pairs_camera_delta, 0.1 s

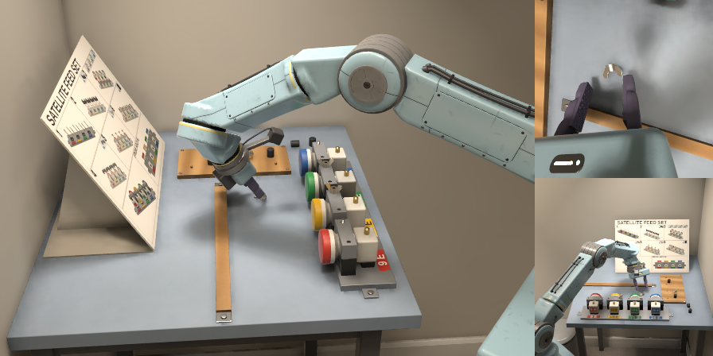R -21 24 1283, 46 60 65, 50 43 -75, 42. Base. Camera 692, -1 -87 -49

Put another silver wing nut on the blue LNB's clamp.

position x=+6 y=+7 z=+8 rotation rx=-0.2 ry=-0.6 rz=-0.5 | base forward=+0 left=+0 turn_left=+0.0
